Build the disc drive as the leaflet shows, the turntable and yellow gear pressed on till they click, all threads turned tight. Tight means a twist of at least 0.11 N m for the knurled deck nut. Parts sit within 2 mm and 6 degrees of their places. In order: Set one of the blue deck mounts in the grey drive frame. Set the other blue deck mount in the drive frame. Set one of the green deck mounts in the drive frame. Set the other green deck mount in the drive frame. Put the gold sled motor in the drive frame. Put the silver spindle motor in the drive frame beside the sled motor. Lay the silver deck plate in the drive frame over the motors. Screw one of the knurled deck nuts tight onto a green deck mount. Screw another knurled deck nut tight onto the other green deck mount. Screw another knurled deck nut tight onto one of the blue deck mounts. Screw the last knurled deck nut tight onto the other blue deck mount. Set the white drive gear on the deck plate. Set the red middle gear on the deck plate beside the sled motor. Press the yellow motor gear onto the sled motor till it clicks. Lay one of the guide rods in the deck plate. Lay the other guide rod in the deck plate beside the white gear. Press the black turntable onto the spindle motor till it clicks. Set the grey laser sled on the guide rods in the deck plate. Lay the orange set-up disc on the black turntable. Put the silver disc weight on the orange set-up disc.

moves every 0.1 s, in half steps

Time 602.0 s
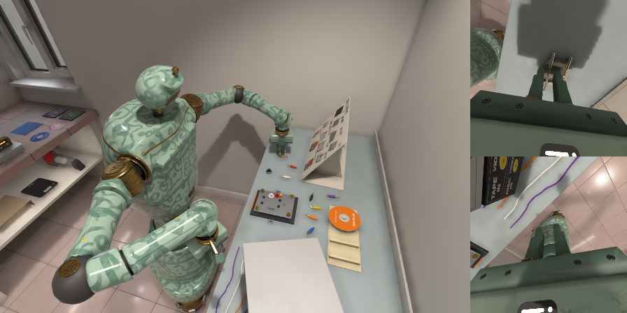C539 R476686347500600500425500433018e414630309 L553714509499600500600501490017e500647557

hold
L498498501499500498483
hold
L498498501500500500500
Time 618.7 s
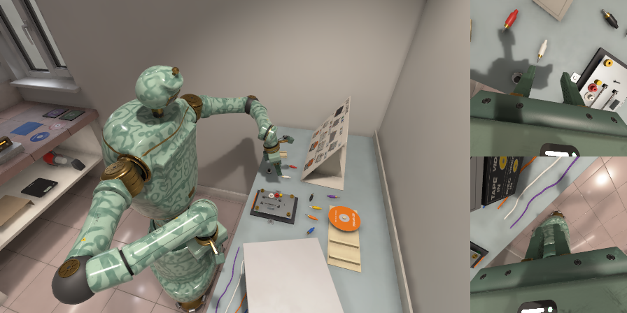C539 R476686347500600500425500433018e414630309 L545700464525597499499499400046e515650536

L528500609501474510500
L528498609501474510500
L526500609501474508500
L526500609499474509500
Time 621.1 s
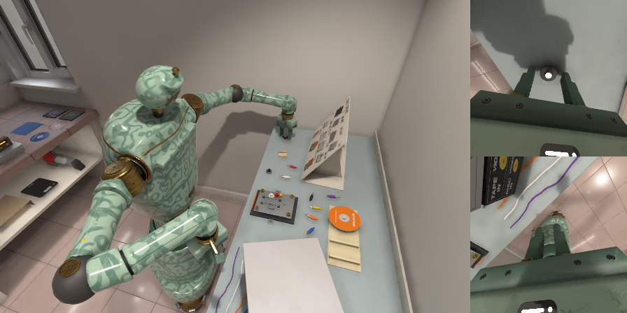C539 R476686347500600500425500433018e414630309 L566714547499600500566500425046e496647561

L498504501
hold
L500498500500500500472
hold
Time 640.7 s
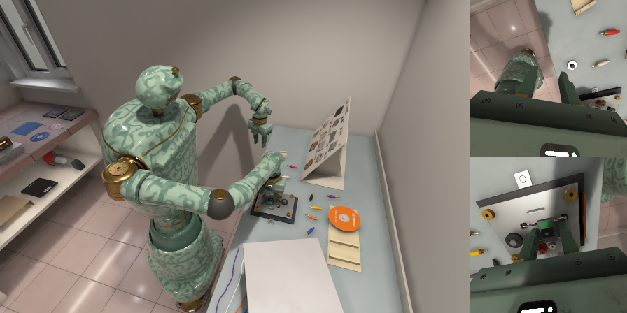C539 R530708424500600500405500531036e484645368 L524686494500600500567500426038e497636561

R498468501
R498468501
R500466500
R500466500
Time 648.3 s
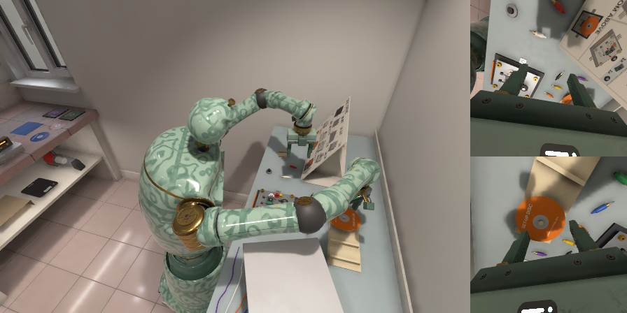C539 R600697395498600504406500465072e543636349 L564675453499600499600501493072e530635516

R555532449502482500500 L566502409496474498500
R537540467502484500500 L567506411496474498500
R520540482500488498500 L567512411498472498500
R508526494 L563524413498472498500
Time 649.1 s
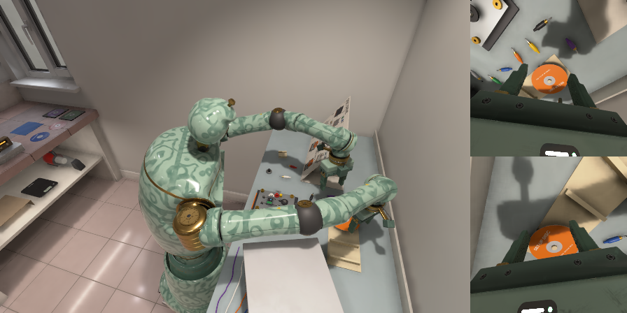C539 R609706386498600504411500454072e544644353 L590688418500600496595501531072e543641475

L522588472498476498500
L512576486498482498500
R498498500 L504560496498486498500
L500534500
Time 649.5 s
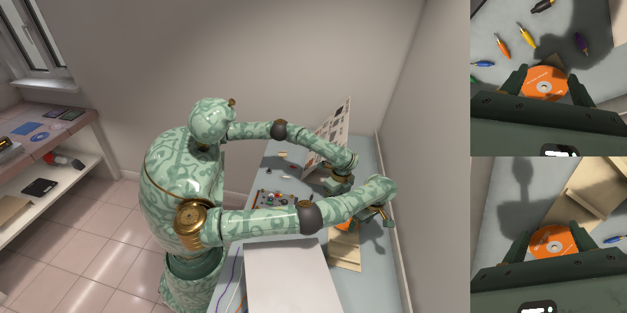C539 R609706387498600504411500454072e544644353 L593704414502600495589501545072e544650470

hold
hold
L500500502
R498502500 L500502502
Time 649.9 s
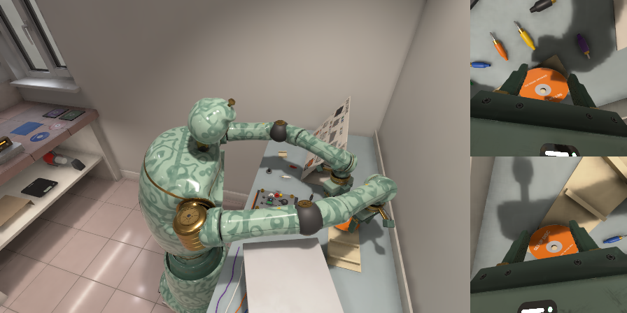C539 R609706387498600504411500454072e544644353 L593706414502600495589500546072e544651470

R498514502 L500514500
R498528504 L500528498
R498534504 L500534496
R498528504 L500530496
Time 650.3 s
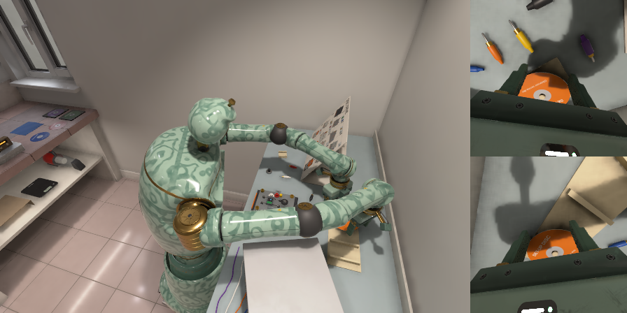C539 R608712387498600504411500454072e544647354 L594711413502600495589501546072e543654470

R498514504 L500516496
R496504506 L502504496
R496498506 L502498494
R496498506 L502498494
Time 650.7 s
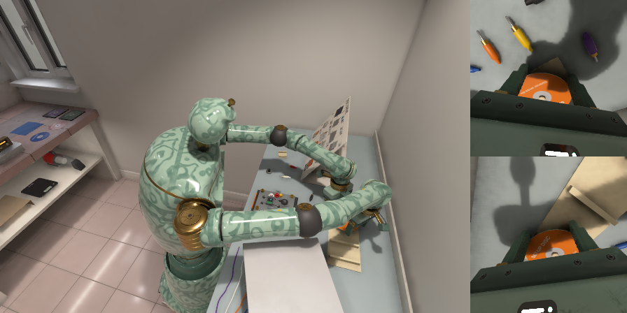C539 R608713388498600504411500454072e545648354 L594713412502600495589500545072e543655468

R496498506 L502498494
R494498508 L502498492
R494498510502500502500 L500498492500498498500
R494500510 L500498494
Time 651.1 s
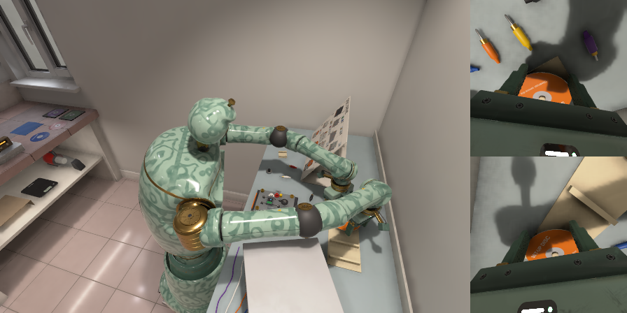C539 R608713388498600504411500454072e545648354 L595713412502600496589500545072e543655467

hold
hold
R492490510 L500488494
R492480510 L500478494
R490472510 L498468494498500500500
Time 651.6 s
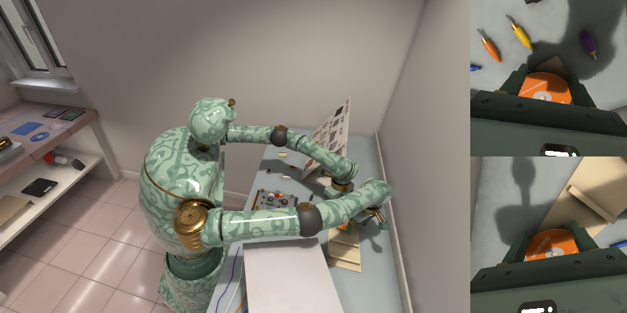C539 R608711388498600504411500454072e544647354 L595711412502600497589500545072e543654467

R486466510502502502500 L494464496498502500500
R474458514502504502500 L486456500498504498500
R460454517504506502500 L472452506496504498500
R444458523504506502500 L456456511496504498500
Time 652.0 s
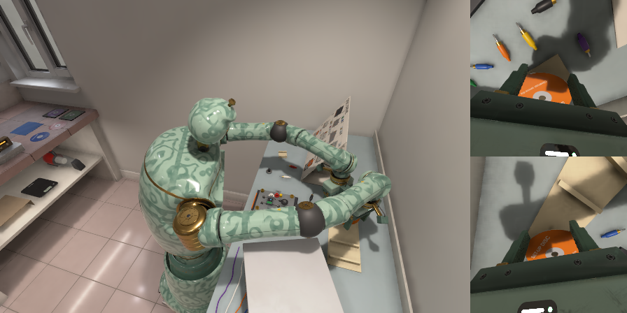C539 R604703389499600504410500457072e544641349 L591703413502600497590500543072e544650471

R434466527502506502500 L446464515498506500500
R428476529502506502500 L440476517498506500500
R424484529502506504500 L436482517498506500500
R421490531504506504500 L434490517496506500500
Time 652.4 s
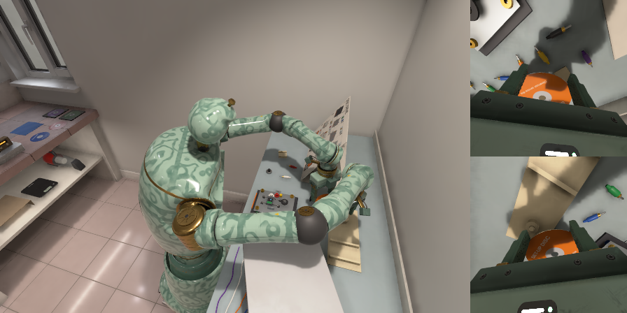C539 R591698393499600504408501462072e541634339 L579698418502600497592499538072e543646484

R421494531504506502500 L434492517496506500500
R423496531502506502500 L434496517498506500500
R423498531502506504500 L434496517498506502500
R423498531504506504500 L434498517498508502500
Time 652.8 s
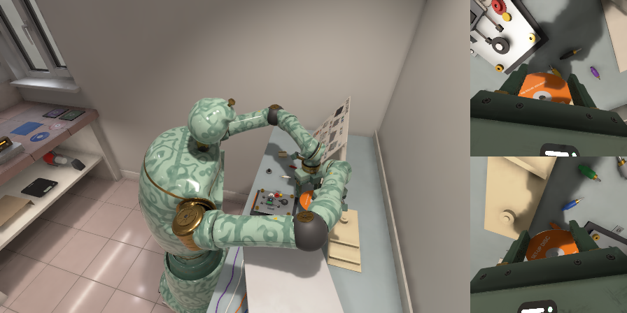C539 R576698398499600504406501466072e539632334 L565698423502600496594499534072e541644494

R424498529504506502500 L436498517498508500500
R424498529502508502500 L434498517496508500500
R424498529502506502500 L434498517496506500500
R428500529502506502500 L438500517498506500500
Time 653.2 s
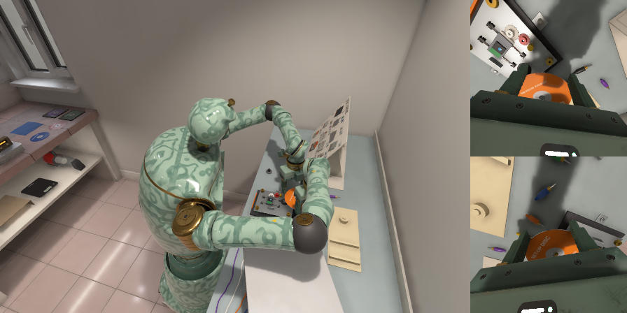C539 R561698403499600504404500471072e539631332 L552698429502600496596499529072e538642502

R434502527504506502500 L444502513498506500500
R442506525504504502500 L452506511498506500500
R452508521504504502500 L460508507
R470506516 L476504502498502500500
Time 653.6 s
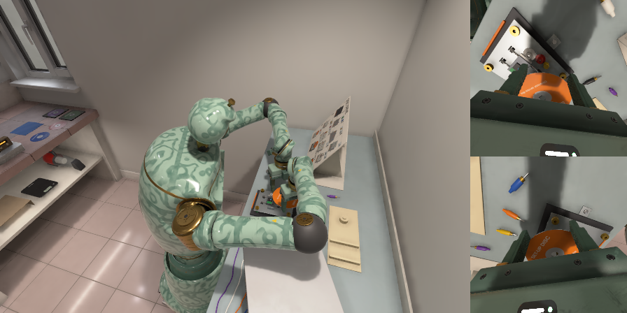C539 R550699406499600504403500475072e539632333 L542700433502600496597499525072e536642507

hold
hold
L500498494
L500498494496500500500
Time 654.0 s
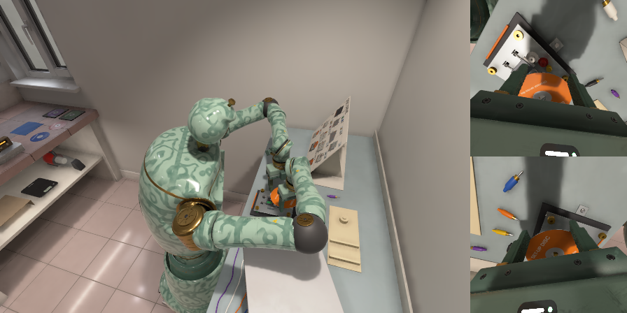C539 R549700406499600504403500475072e539632333 L541700433501600496597500524072e536642507

R496504506 L498504494
R496510504502500500500 L498508494
R496516504 L498514494
R496516506 L498516496
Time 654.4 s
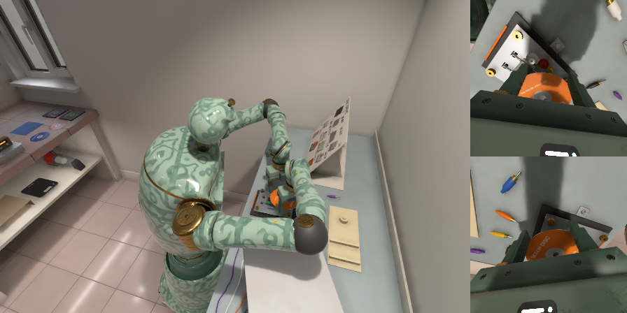C539 R548702406499600504403500475072e540633333 L540702433501600496597500524072e536644507

R498516506 L498514496
R498514506e502504502 L500512496
R498512504 L500510494
R498508504 L500508496
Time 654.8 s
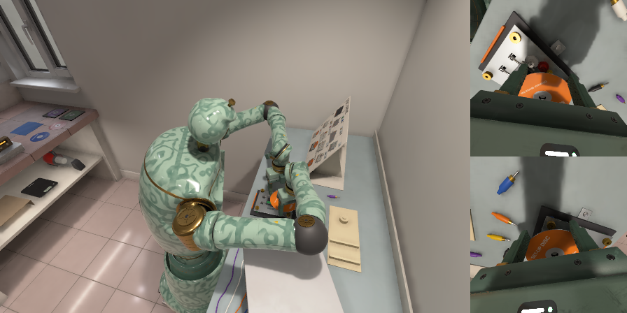C539 R548706406499600504403500475072e540635333 L540705433501600496597500524072e536646508

R498504506 L500504496
R498504506 L498504496
R498504506 L498504496
R498504504
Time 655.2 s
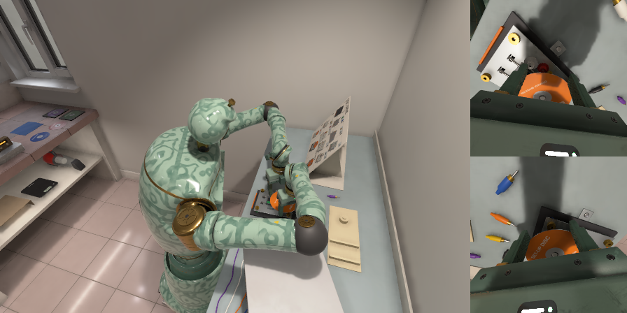C539 R548707406499600504403500475072e540635334 L540706433501600496597500525072e536647508

L500500494
hold
hold
R498498502 L498498500
R500498498 L496498504
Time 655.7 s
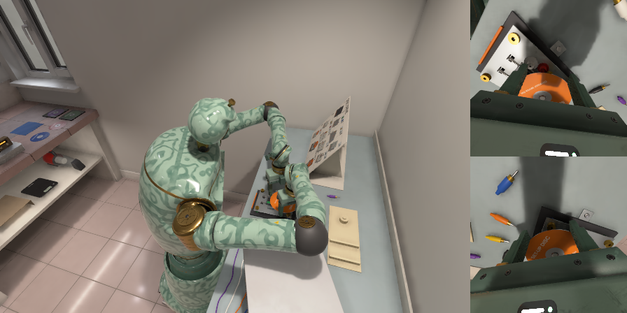C539 R548707406499600505403500475072e540635333 L540706433501600495597500524072e536647508

R502500492 L496500508
R502500490 L496500510
hold
hold
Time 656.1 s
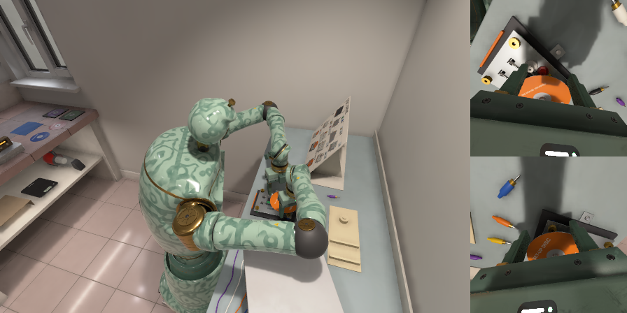C539 R549707405499600505403500475072e540636332 L540707434501600495597500524072e535648510

hold
R498486498 L498486500
R498470498498500500500 L498470502
R498460498494500498500 L498456506
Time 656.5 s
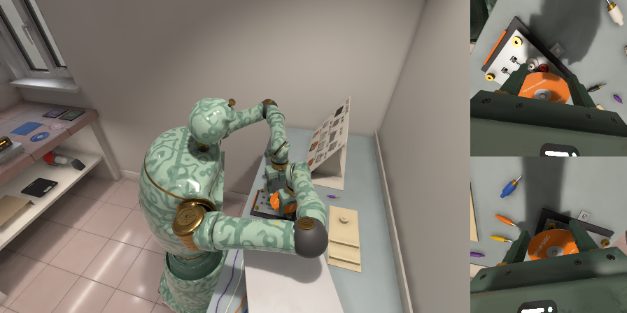C539 R549703405499600504403500475072e539634332 L540703435501600495597500525072e535645510

R500458500490500498500 L498448514502500500500
R500472500 L495442540
L493442566502500500500
L493454588502500502500
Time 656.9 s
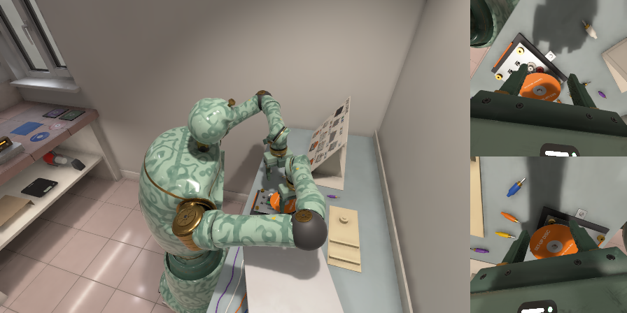C539 R549698405499600500403500475072e539630334 L539691445502600496597500525072e530637517

L490468600504500502500
L490482608
L490490608504500500500
L488494608504500502500
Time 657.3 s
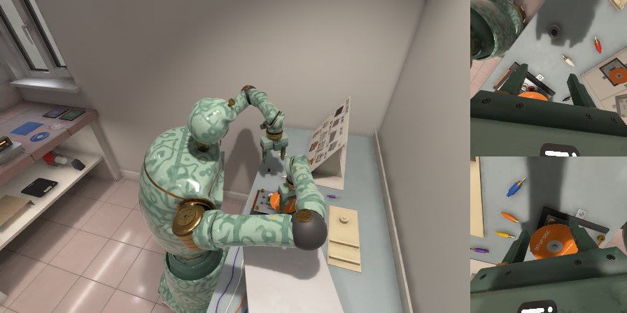C539 R549698405499600501403500475072e539630334 L537687467501600497597500524072e514638534

L488496608506500502500
L490496602
L490496592
L493496574504500500500
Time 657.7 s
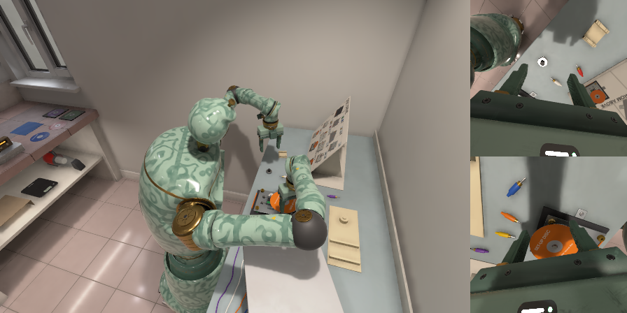C539 R549698405500600501403500475072e539630334 L535686487500600498597500524072e496642546

L495496558
L497498534
L498500512
hold
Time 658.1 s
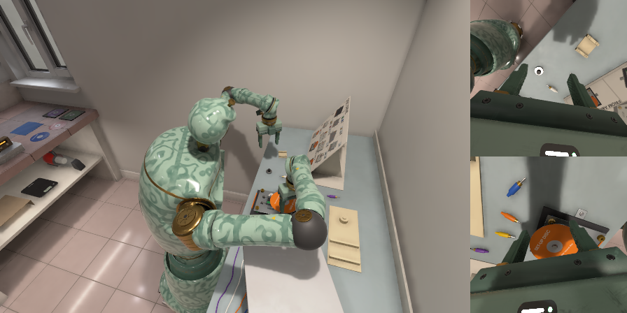C539 R549698405500600500403500475072e539630334 L535686493501600500597500524072e490644549

hold
hold
hold
B499501504
B495503514
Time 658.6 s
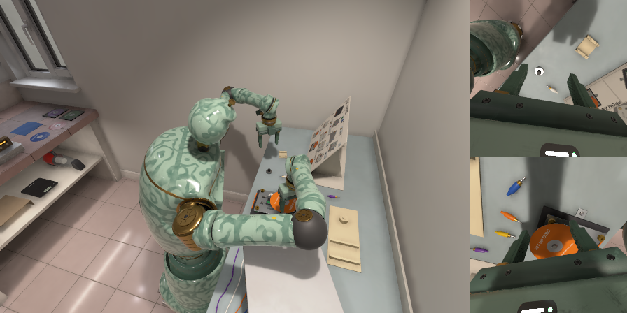C539 R549699406499600501403500475072e539630334 L534686493500600500597500525072e490644549

B490505529
B486508544
B482510556
B478512565
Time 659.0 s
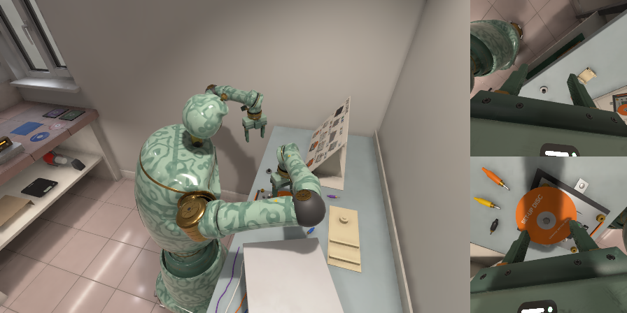C539 R542699424499600500408499462072e542630350 L516686509500600500592500538072e468644557

B476513571
B476513573
B477512571
B479511565
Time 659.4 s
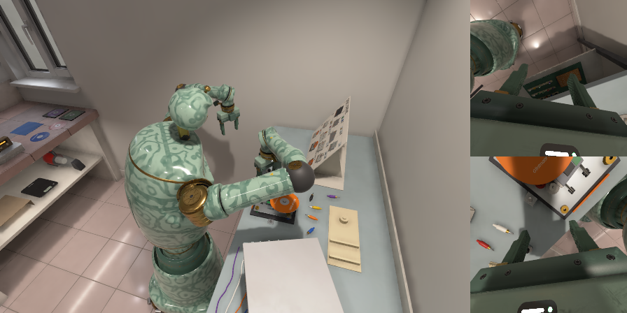C539 R527699451499600500418500443072e543630378 L483686529501600500582500557072e427644565

B481510556
B485508544
B490506530
B496503514
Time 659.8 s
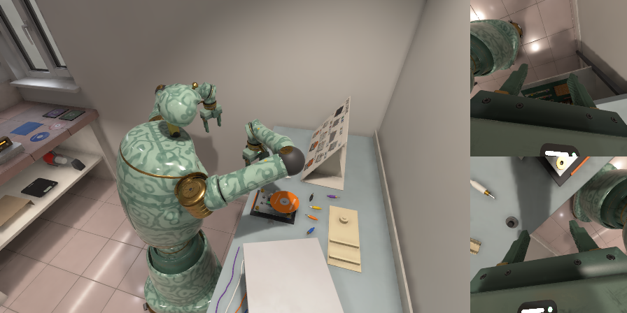C539 R516698464500600500425500434072e540629396 L464686536501600500575499566072e400644565

hold
hold
hold
hold
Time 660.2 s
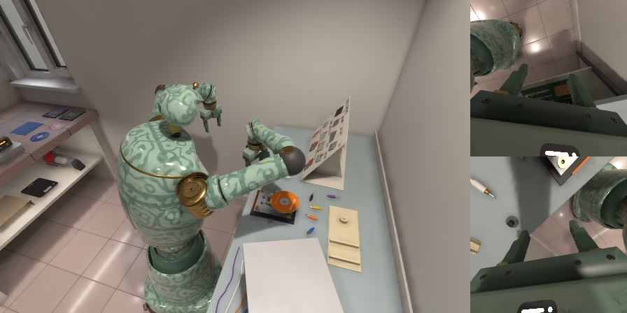C539 R517698464499600500425500434072e540630396 L464686536500600500575500566072e399644565

R498498499
hold
hold
hold
R518488514500480500460
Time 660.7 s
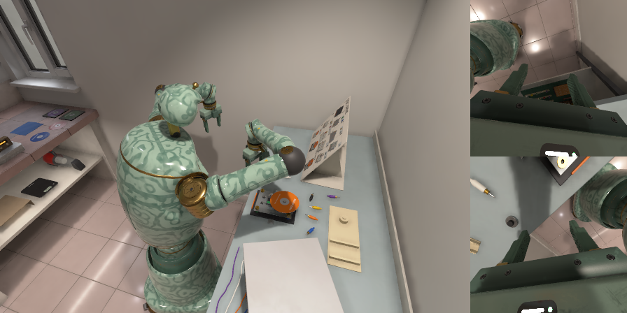C539 R517698464499600500425500434072e540629396 L464686536500600500575500566072e399644565

R541480529500458500460
R557484542500444500460
R563498547501440498500
R560520545501438498500
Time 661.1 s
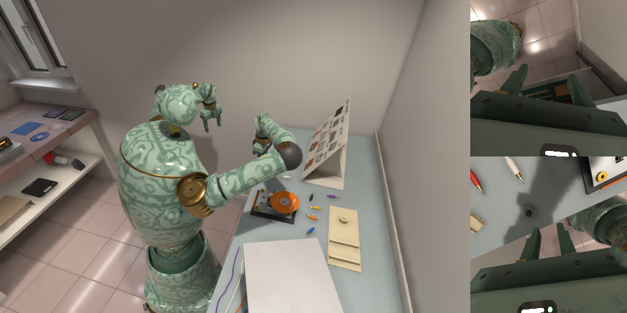C539 R528696472499600500454499411030e538628401 L464686536500600500575500566072e399644565

R550540538501440498500
R532550524501450498500
R515548510503462499500
R505530503503478499500
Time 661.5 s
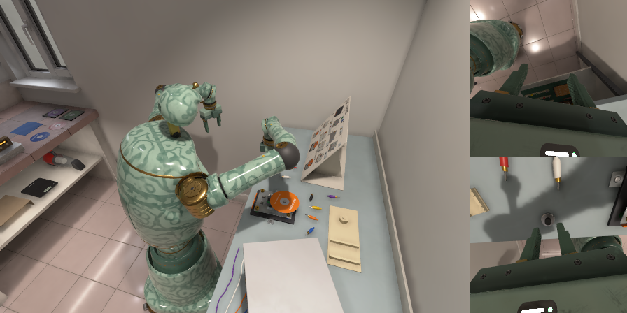C539 R535705478500600500489500401030e538634407 L464686536500600500575500566072e399644565

R500510500501492498500
hold
R498498499
R500502500
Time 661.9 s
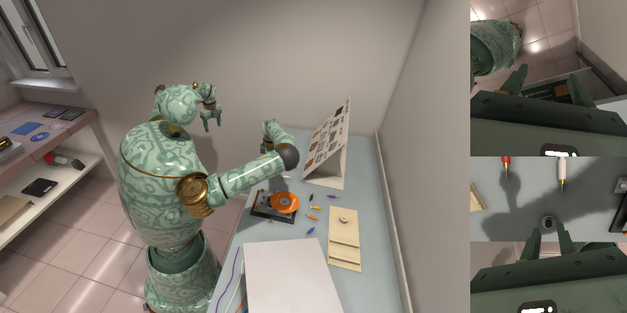C539 R535707478501600500493500400030e538634407 L464686536500600500575500566072e399644565

R498516499
R498532499
R498534499
R498528499
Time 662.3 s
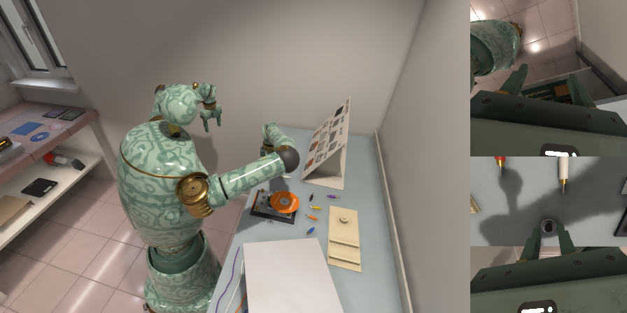C539 R535712478500600500492500400030e539638408 L464686536500600500575500566072e399644565

R498516499
hold
hold
R498498499500500500479
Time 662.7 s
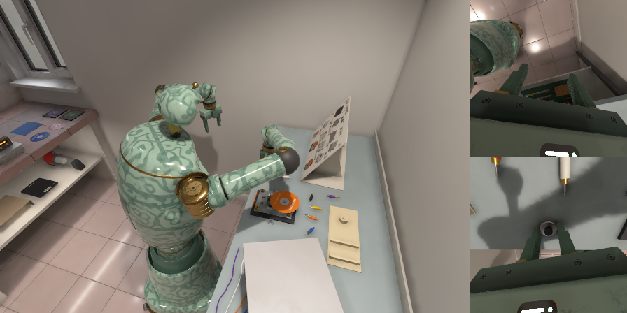C539 R535714478500600500492500400030e539639408 L464686536500600500575500566072e399644565

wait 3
R500498500
R500498500500500500496
hold
hold
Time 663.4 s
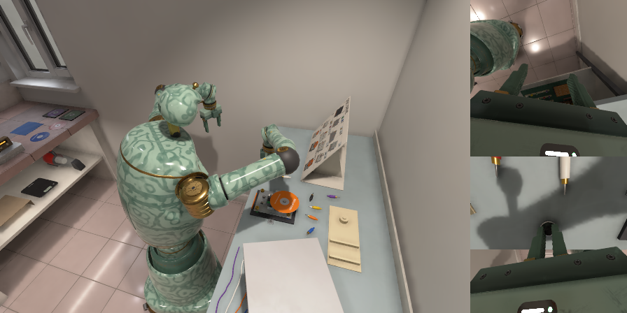C539 R535714478500600500492500400012e539639408 L464686536500600500575500566072e399644565

R498488499
R498474499
R500460496
R502450488
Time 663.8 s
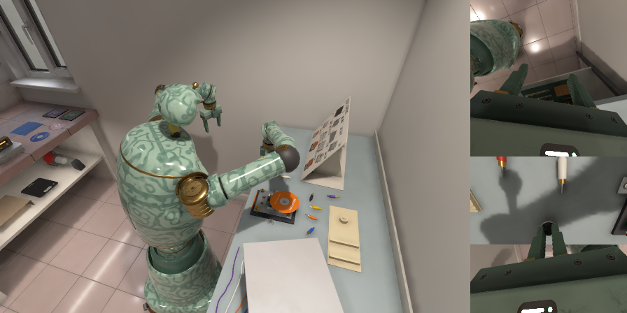C539 R535708477500600500492500400012e539636407 L464686536500600500575500566072e399644565

R505438464500498500500
R509432437
R512446414
R515466399
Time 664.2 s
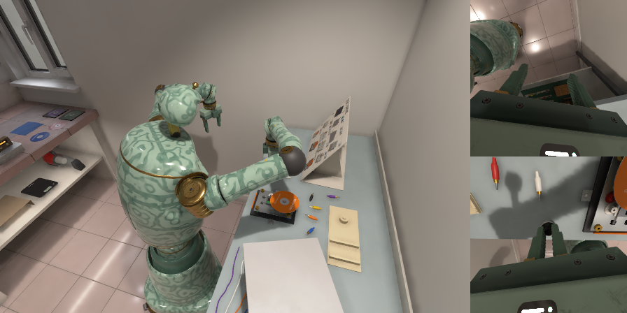C539 R538696463501600500493501400012e540628394 L464686536500600500575500566072e399644565

R517486391
R518494390500498500500
R517498389
R517500389e483500396
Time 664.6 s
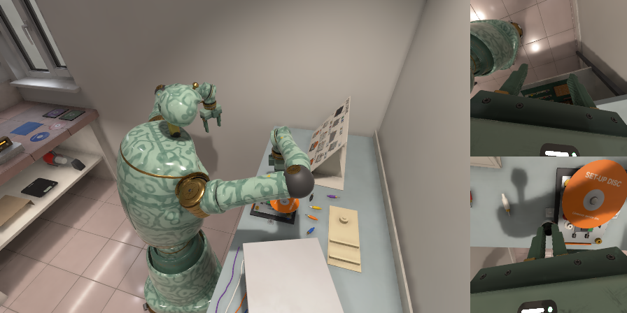C539 R542695440501600501494501400012e540627371 L464686536500600500575500566072e399644565

R517500396e477498404
R516500406e476506414
R511500424497498501500
R507502440
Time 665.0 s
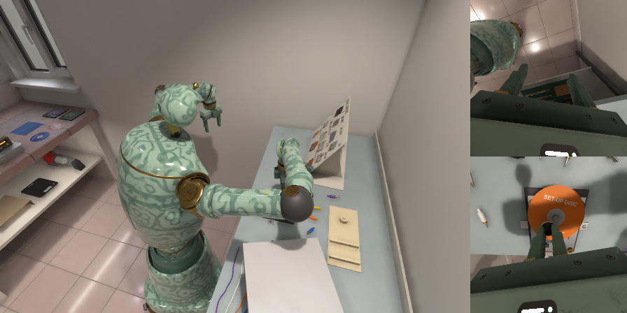C539 R545695422500600501495501400012e535628352 L464686536500600500575500566072e399644565

R505502466
R502500488
hold
hold
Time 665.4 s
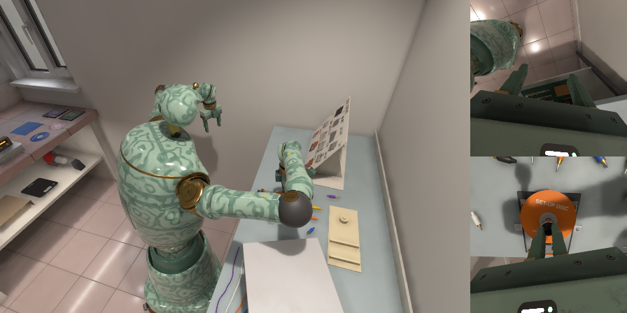C539 R545695420500600500495500400012e534629349 L464686536500600500575500566072e399644565

R497506501
R497512501498500499500
R499516502
R500516500
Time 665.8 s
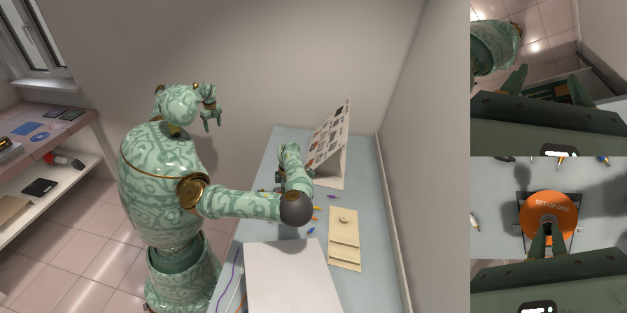C539 R545698420501600499495499400012e535630349 L464686536500600500575500566072e399644565

R498516499
R498516499
R500514500
R500510500
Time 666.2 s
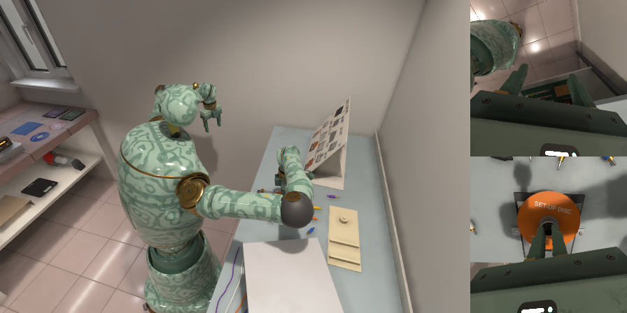C539 R545701420501600499495499400012e535631350 L464686536500600500575500566072e399644565

R498506499
R498504499
R498504499
R500504500
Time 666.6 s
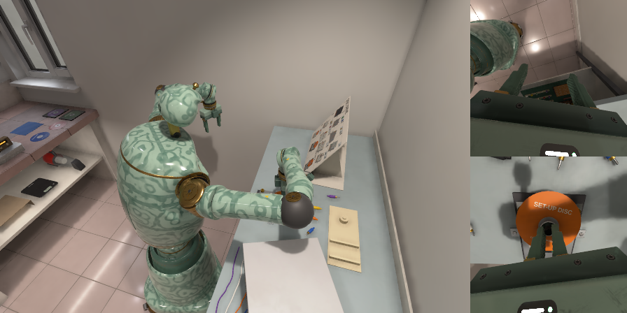C539 R545702420501600499495499400012e535632350 L464686536500600500575500566072e399644565

R500502500
hold
hold
R498500499500500500510
hold
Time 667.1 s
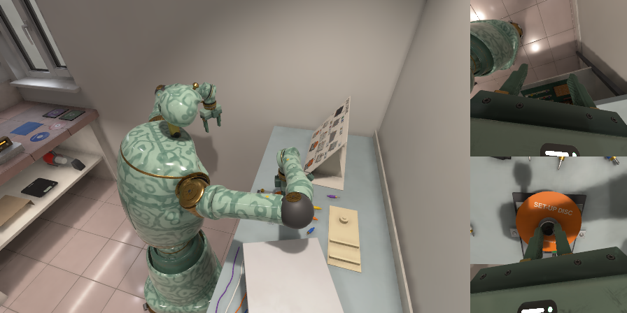C539 R545703420501600499495499400022e536632350 L464686536500600500575500566072e399644565

hold
hold
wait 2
R500484500
R500470500
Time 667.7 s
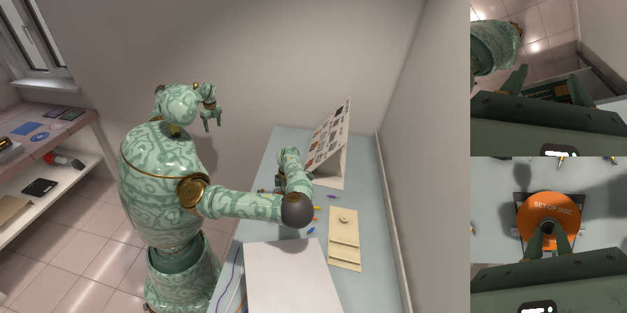C539 R545701420501600499495499400022e535632350 L464686536500600500575500566072e399644565

R498456499
R496448495
R490430490
R479416484502500501537
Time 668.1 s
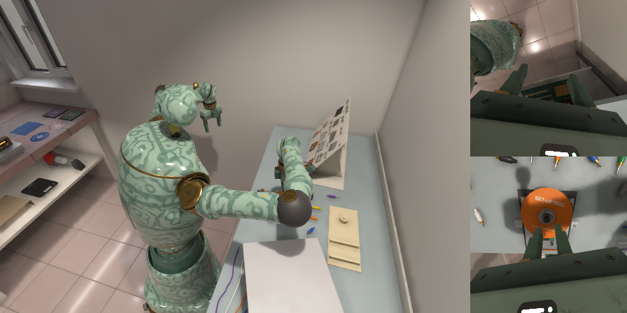C539 R544688419501600499495499400024e533627348 L464686536500600500575500566072e399644565

R465416472e469466470
R455424462
R448440457
R447458456
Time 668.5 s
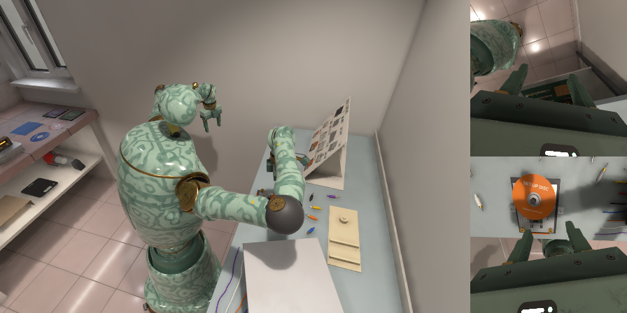C539 R534673411501600500495500400059e526622340 L464686536500600500575500566072e399644565

R453474461e482520461
R462482469e490524472
R478492481499500502500e495516484
hold
